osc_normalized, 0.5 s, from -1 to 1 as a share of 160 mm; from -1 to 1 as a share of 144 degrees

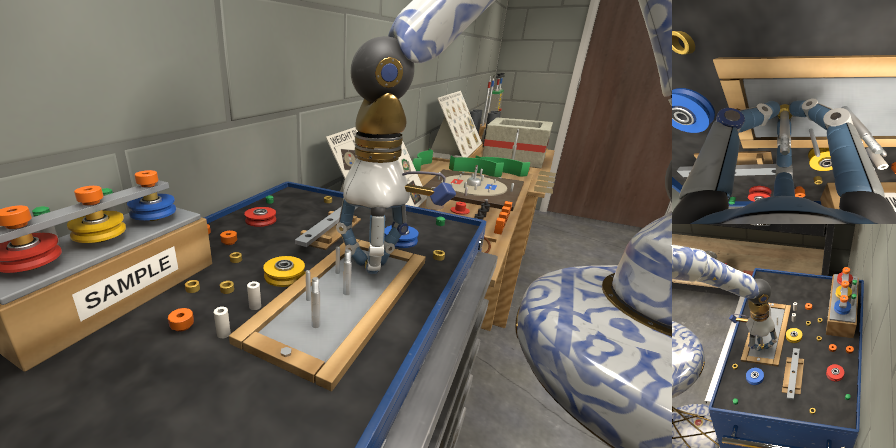R 430 118 23, 0 0 -100, 50 86 0, 14, tips 0 -14 146, 13 8 146, -13 8 146. Base. Camera 234 569 295, 45 -79 -41, -87 -50 1

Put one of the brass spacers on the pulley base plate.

[0.000, 0.001, -0.003, 0.000, 0.000, 0.010, 0.74, 0.000, -0.029, 0.005, 0.042, 0.020, 0.014, -0.033, 0.017, 0.012, 0.000, 0.000, 0.000]
